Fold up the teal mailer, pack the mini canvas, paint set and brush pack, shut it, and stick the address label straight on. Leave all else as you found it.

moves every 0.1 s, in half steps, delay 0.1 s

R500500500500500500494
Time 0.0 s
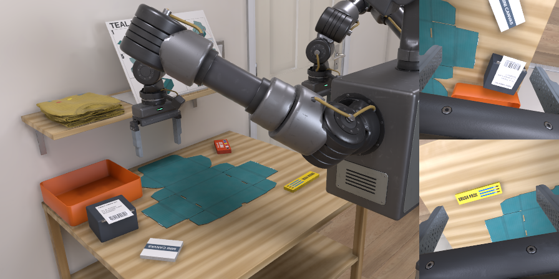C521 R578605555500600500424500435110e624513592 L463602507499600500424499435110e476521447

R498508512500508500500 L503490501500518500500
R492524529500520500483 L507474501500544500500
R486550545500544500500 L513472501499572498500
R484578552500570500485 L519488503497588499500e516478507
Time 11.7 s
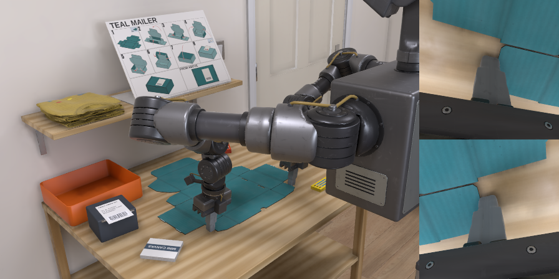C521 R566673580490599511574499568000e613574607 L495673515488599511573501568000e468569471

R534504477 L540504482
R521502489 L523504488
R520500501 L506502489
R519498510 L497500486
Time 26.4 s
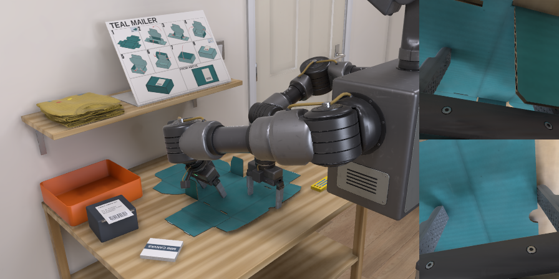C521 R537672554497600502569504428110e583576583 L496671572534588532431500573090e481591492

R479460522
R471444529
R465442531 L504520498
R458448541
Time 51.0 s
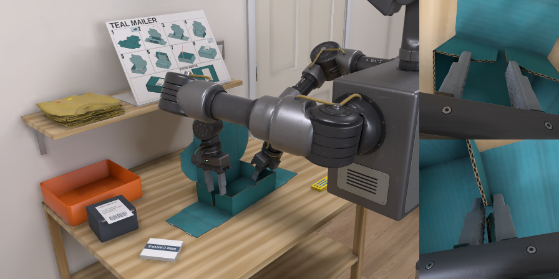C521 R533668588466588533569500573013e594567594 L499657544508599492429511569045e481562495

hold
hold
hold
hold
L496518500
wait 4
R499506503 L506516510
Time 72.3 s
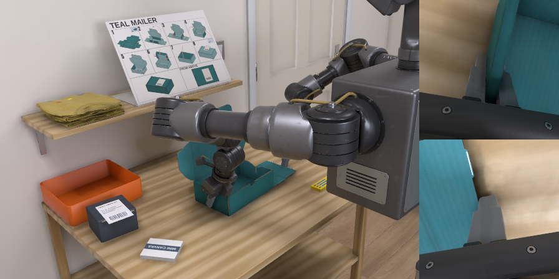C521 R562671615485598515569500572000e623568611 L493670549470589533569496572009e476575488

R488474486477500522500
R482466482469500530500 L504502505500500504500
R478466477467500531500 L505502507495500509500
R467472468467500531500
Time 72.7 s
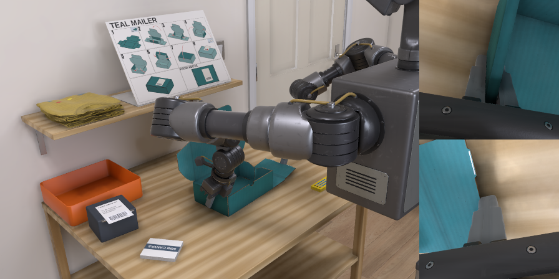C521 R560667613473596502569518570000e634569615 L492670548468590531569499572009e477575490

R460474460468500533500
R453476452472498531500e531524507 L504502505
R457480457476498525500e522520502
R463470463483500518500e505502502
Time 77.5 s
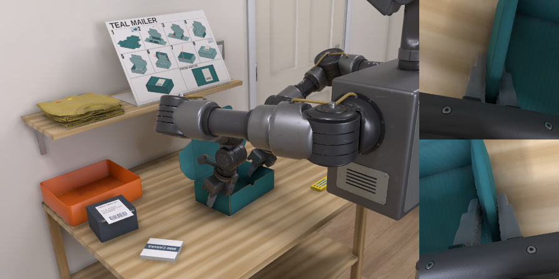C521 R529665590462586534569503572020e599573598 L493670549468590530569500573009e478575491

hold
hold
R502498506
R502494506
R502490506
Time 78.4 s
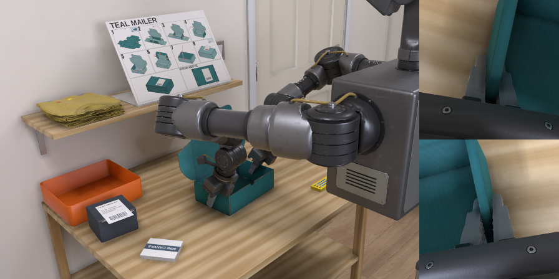C521 R530664591463586535569501572009e599571598 L493670549468590531569500572009e478575491

hold
R499500498500500500497
R499504498
R500510500
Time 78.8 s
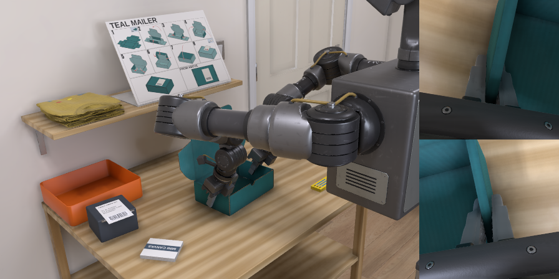C521 R530664591464586535569499572009e598571597 L493670549468590531569500573009e478575491

R498514501
R497516499498502501508
R499520498500502500500e493508492
R500524500
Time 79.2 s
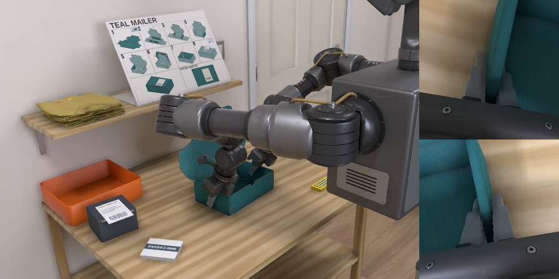C521 R530665591464586535569500572010e598572597 L493670549468590530569501573009e478575491

R500528500
R500530500
R500526500
R500524500
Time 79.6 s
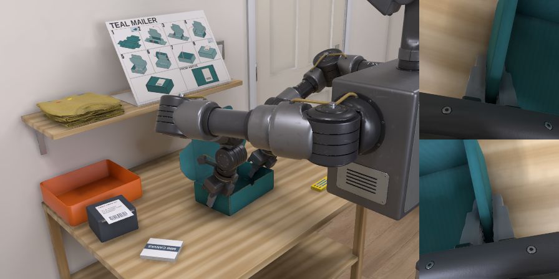C521 R530667590464586535569500572010e597573597 L493670548468590530569501573009e478575491

R500522500
R500522500
R500524500
R498526501
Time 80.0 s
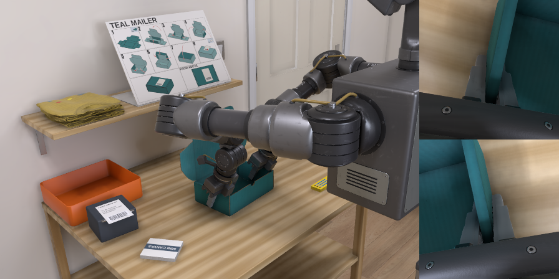C521 R530669590465587534569500572010e597574597 L493670548468590530569501573009e478575491

R499528503
R499530503
R499532503
R499534503
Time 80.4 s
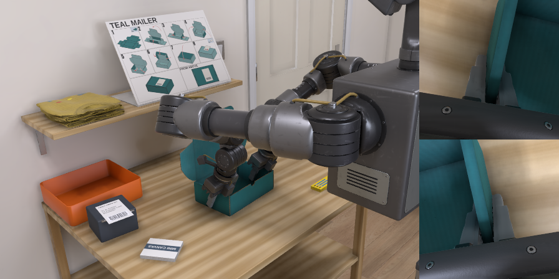C521 R530669590465588533569500572010e597575597 L493670548468590530569501573009e478575491

R497534503
R497534503
hold
hold
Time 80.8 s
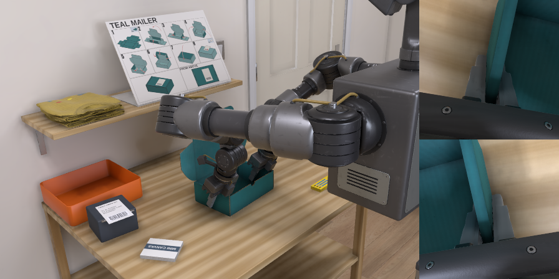C521 R530670590466588532569500572010e597575597 L493670548468590530568501573009e478575491

R499516503503502503500
R499502498500502500500 L497502503
R497498493500500500500 L497502497502500504500
R492496486500498500500 L497502486
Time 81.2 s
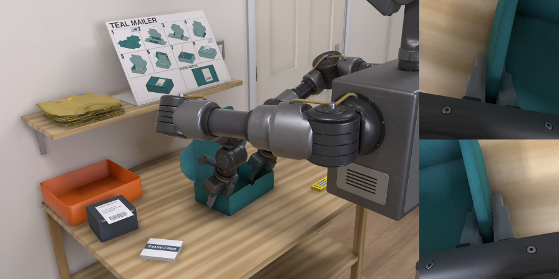C521 R530670590467589532569500572010e597575596 L493670548467590530569501573009e478575491

R486496471501494502500 L496502465501494502500e494496490
R480498456501492502500 L496502448501492502500e486496482
R475500445501490502500 L494502433501490502500e484494476
R475500439500488500500 L494504427500490500500
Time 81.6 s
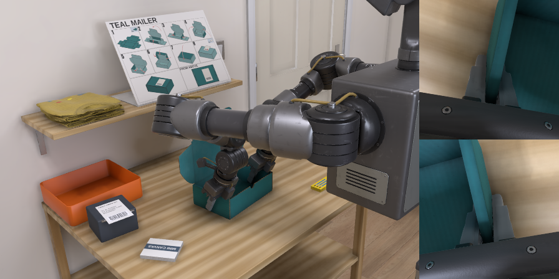C521 R528669583466589530566500575010e593575594 L492670540465589529565501576009e476574488

R474500437500488500500 L495504424500488500500
R474500437501488502500 L496504426500488500500
R476500447501490502500 L496504437499490503500
R481502458501492502528 L496504452499494503529
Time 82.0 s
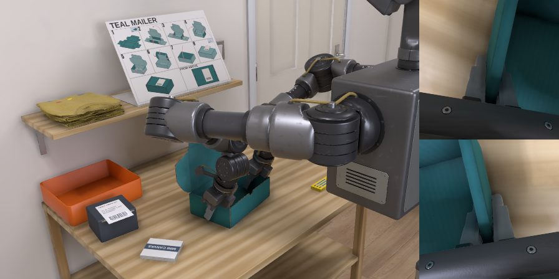C521 R523669572464589528560499580010e588575588 L491670527463589526559500581009e473574482

R488502475 L497504471
R493500488 L498502486501500502500
R500494500502500506500 L498496494504500505500
R503484501506500509500 L499486498508502510500
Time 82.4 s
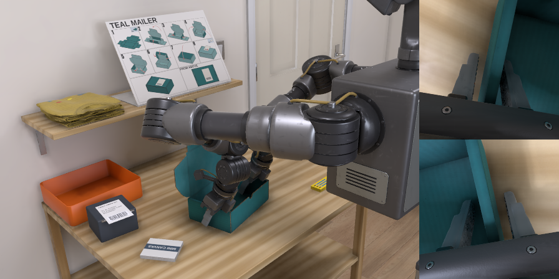C521 R522669569463589527558500581038e586576586 L491670523463589526558501582034e472574480

R511456495506500509500 L509458494e515454531
R521428487e503440503 L519428488e523414540
R527408482e503424503 L526406483e534386547
R527408481 L527406481e539386538
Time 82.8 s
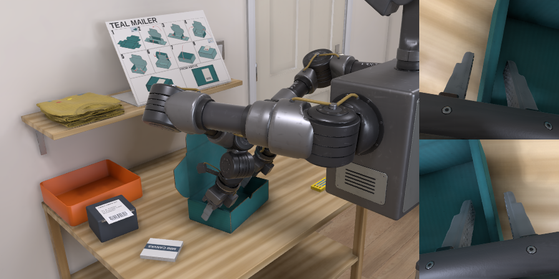C521 R524660568459586529558500581038e587571588 L493661521460587529559500581038e474566484

R518438486 L517436484e529420523
hold
hold
hold
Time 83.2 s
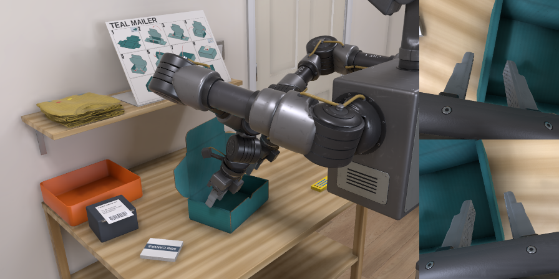C521 R527650566459586529558500581038e588561588 L496650519459587529558500581038e479551489

hold
hold
hold
R502500499 L504498498
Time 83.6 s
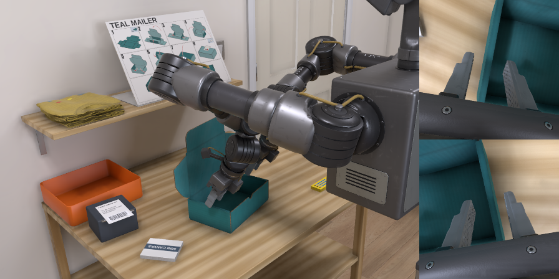C521 R527650566459586529558500581038e588561588 L496650519459587529558500581038e479551489

R502500499 L504498498
hold
hold
hold
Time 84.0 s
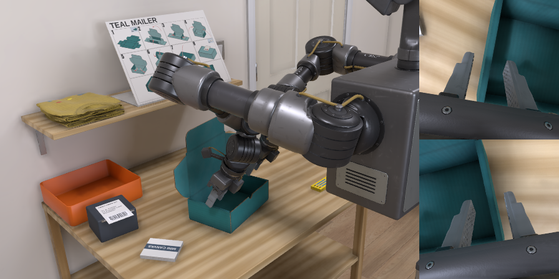C521 R527650566459586529558500581038e588561588 L496650519460587529558500581038e479550489

hold
R517458510 L477476475494490490510
R538422524499500498500 L455456447487480479530
R569416543498502496500 L433458421485476474500
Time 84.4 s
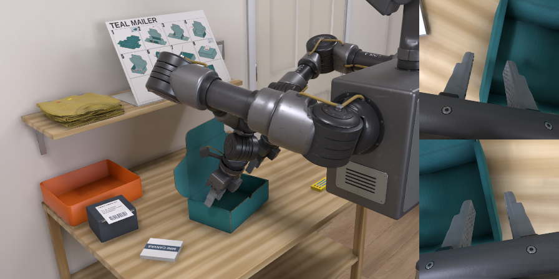C521 R530643568459586529558500581038e591555590 L492647515463590523554500584039e474546480

R596446556494506491500e583428550 L426482409488480475540
R613472571490510487500e600440559 L417504408488482477535
R620484578486512482500e611456561 L411514413488480477530
R622488578484512481500e620478561 L404526429489476472500e479546364
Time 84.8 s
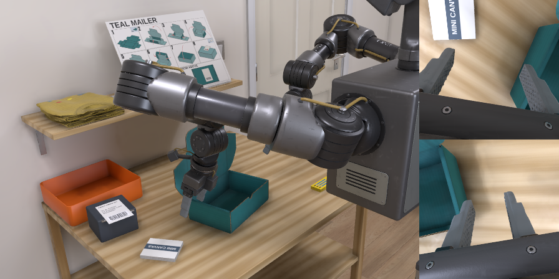C521 R549636579467590527562500578038e608544601 L477645498475596512542500591097e465547447

R622492576484512483500e625486557 L397538449486472467500e487552406
R616492574487512484500 L399554481488472464500
R616494572487510484500 L409562509489474468500
R615494574485510485500 L443548519494484481500
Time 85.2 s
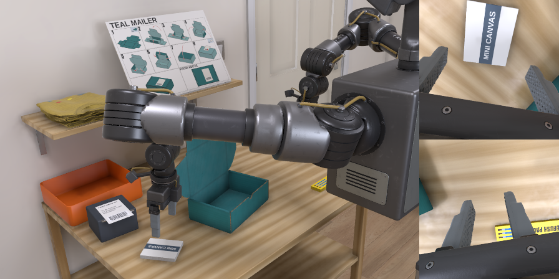C521 R568634591477595521567500574038e626543608 L461653492494600502527500596098e463555436

R620496576484512483500 L475522512
R622494576482514483500e625500514 L497502503500498500500
R620492572482514483500
R617492571486512486500
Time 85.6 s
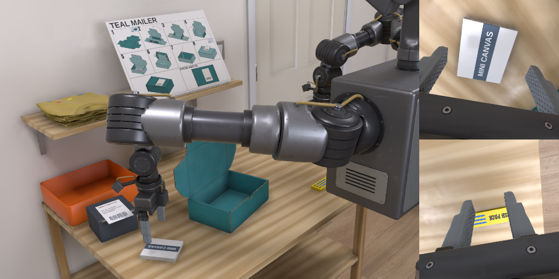C521 R591633605488599512573500569038e650543613 L456657494500600500522500598098e462559441

R608494568489508489500
R573498546
R532498521
hold
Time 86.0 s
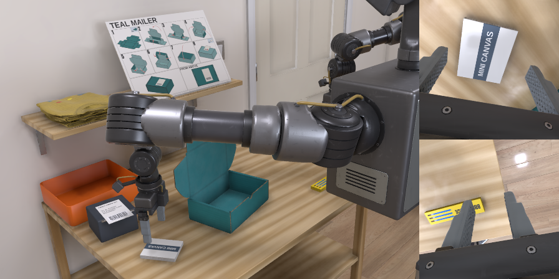C521 R608632616494600506576501565038e669545613 L456657494500600500522500598098e462559441

hold
hold
hold
hold
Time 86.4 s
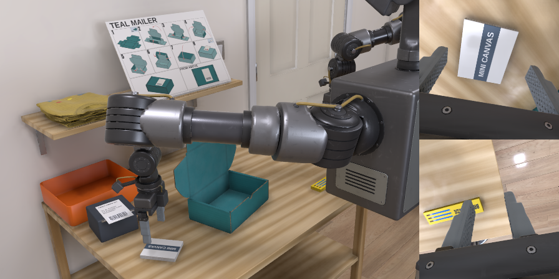C521 R608632616494600506576500565038e670545613 L455657494500600500522500598098e462559441

R501502502 L501500502
hold
hold
hold
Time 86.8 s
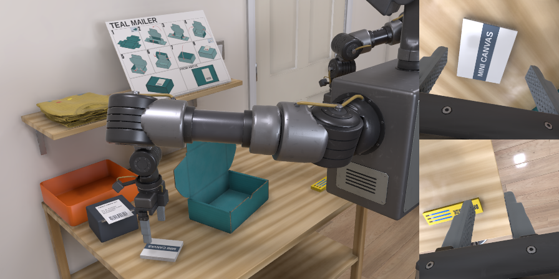C521 R608632617494600506576500565038e670545613 L455657494500600500522500598098e462559441

hold
L512518493
L523540486e497536486
L526560483
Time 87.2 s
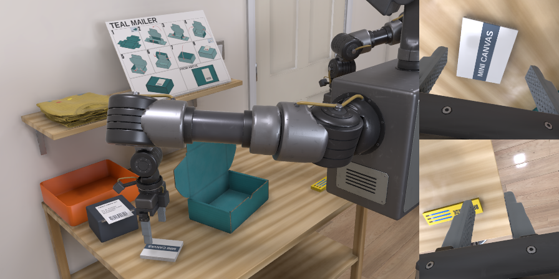C521 R608632617494600506576500565038e670545613 L457659494500600500522500598098e462559441

L519562488
L509554496
L504542500
L503524501
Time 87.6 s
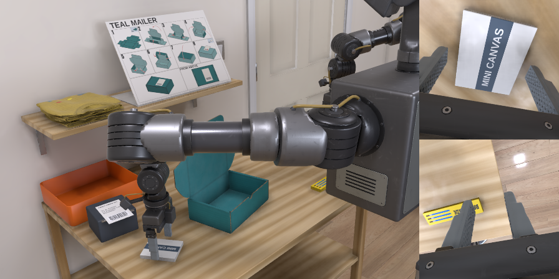C521 R608632617494600507576500565038e670546613 L460671492500600500522500598098e462568441

L500510500
hold
L499500498500500500471
hold
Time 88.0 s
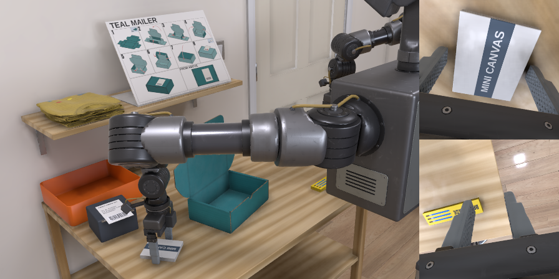C521 R608632617494600506576500565038e670546613 L460672492500600500522500598098e462569441

hold
hold
hold
hold
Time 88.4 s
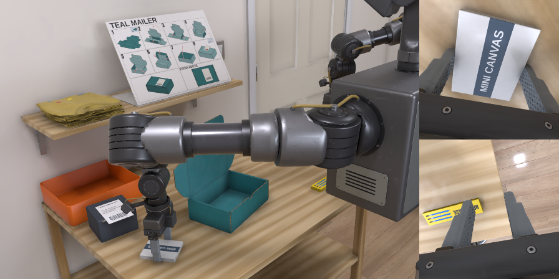C521 R608632617494600506576500565038e670546613 L460672492500600500522500598079e462569441

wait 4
L498500501
hold
hold
hold
L502456499
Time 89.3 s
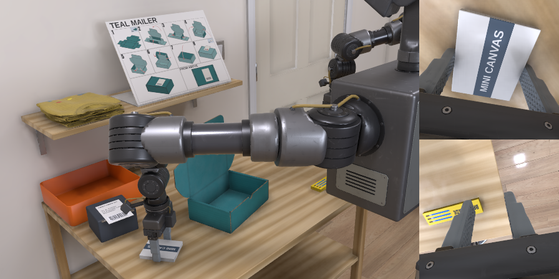C521 R608632617494600506576500565038e670546613 L460672492500600500522500598079e462569441

L509414501
L535384507
L570392508e504436490
L605412513
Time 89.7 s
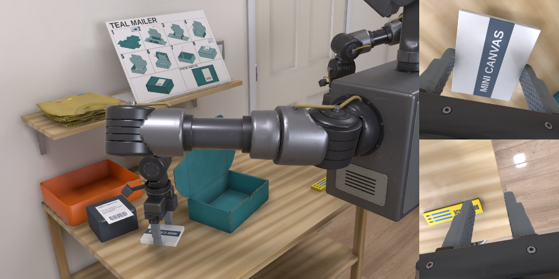C521 R608632616494600506576500565038e670546613 L465655493499600500522500598079e462560437

L628436517499498498500
L637452524499482498500
L637456533499464498500
L633458551497446499500e522458616
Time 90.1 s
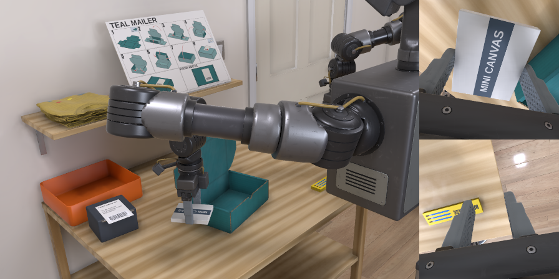C521 R608632617494600506576500565038e670545613 L486645496499600501515499599079e463554442

L626462572497438499500e532458636
L605474600499432498500e550456648
L580490623499430498500e559464644
L544512635499432498500e560488631
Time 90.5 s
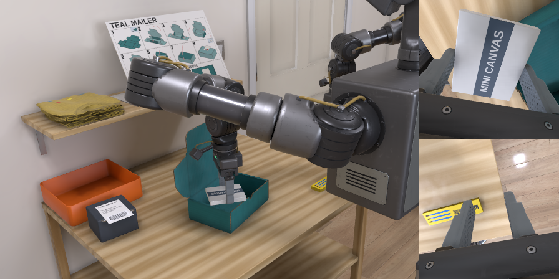C521 R608632617494600507576500565038e670545613 L508639511499600500475500597079e469547466

L517530636500436500500e549518610
L493548621502440499500e537544586
L483560602503446501500
L481566575503454501500
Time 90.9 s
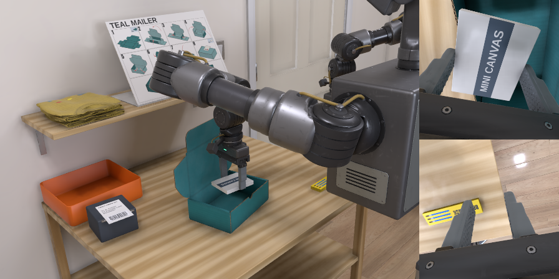C521 R608632617494600507576500565038e670545613 L510646537500600499435501576079e480550491

L483568552503460501500
L485570532503468501500
L488572518500476500500
L495574509500486500500
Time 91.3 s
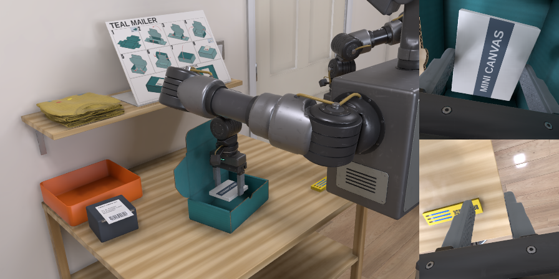C521 R608632617494600507576500565038e670545613 L508659545500600500420500560079e483562497

L497570503
L500554500
L500534500
L499520498
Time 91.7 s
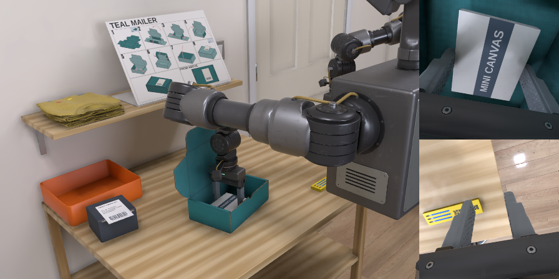C521 R608632617494600506576500565038e670545613 L508670545500600500418500558079e483570498

L499514498
hold
hold
hold
L500500500500500500512
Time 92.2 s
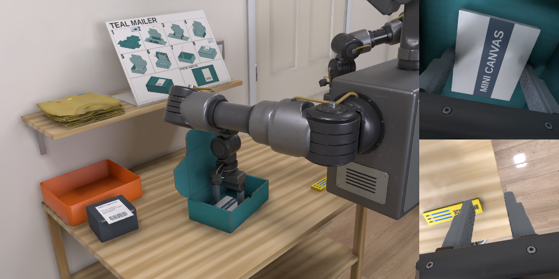C521 R608632617494600506576500565038e670545613 L508672545500600500418500558079e483571498

hold
hold
hold
hold
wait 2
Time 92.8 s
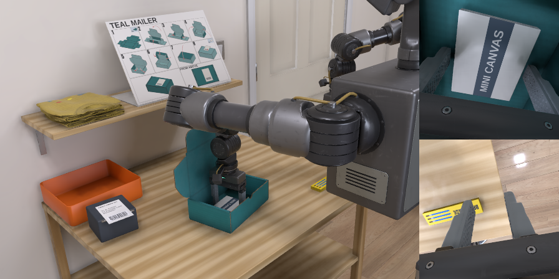C521 R608632617494600506576500565038e670545613 L508672545500600500418500558091e483571498

hold
L500486500
L500468500
L500434500
L502406499
L502388499
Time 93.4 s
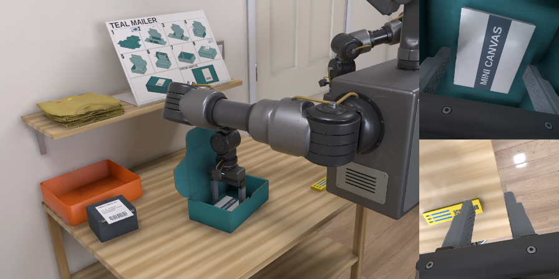C521 R608632617494600506576500565038e670545613 L507666545500600500418500558091e483567498

L503388497
L515408483e502424484
L533432465e504428483
L558458435e501446480
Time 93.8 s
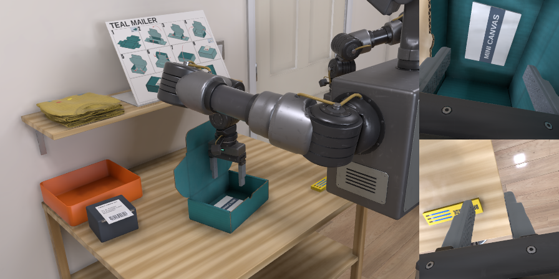C521 R608632617494600506576500565038e670545613 L508646544500600500418500558091e482554494

L569476416496502502500e495470483
L545506415491510506500e498492494
L508526434485516511500e505508511
L489530461486514508500e505510513
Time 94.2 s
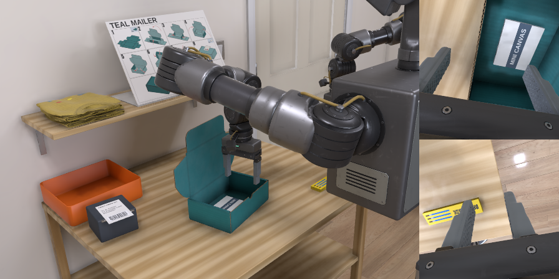C521 R608632616494600506576500565038e670545613 L519641531498600499419499559091e482546491

hold
hold
hold
hold
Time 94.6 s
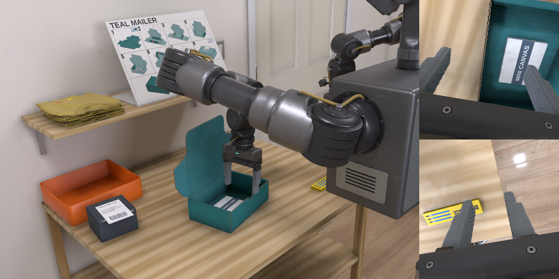C521 R608632617494600506576500565038e670545613 L517644526494600493423500564091e482548493

B500500503
B500500513
B500500528
R496498500 L498500496 B500500542
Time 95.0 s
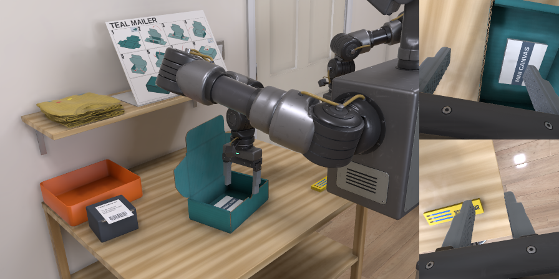C521 R606632617494600506575500566038e668545614 L517644525494600493422500563091e482548491

B500500555
R495498498 L496500495 B500500564
R497500497 L497500497500498500500 B500500572
B500500577
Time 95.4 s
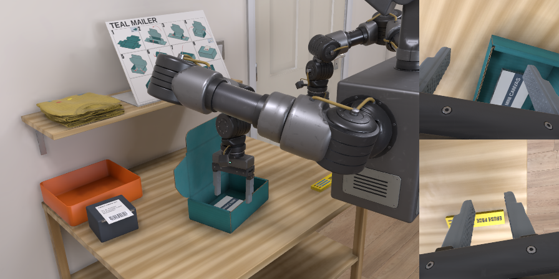C521 R580632612493600505563500578038e637545621 L508644506496600492413500549091e480547464

B500500577
B500500575
B500500571
B500500563
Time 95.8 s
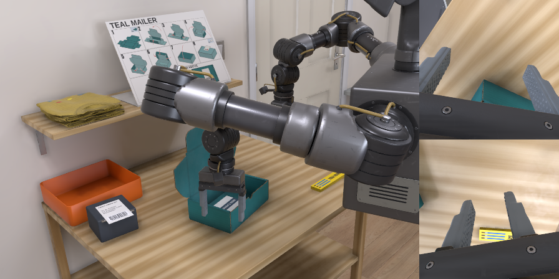C521 R549632600492600504544500590038e603545621 L502644481498600491404500528091e484548434

B500500552
B500500540
R503500503 L502500504 B500500525
B500500511
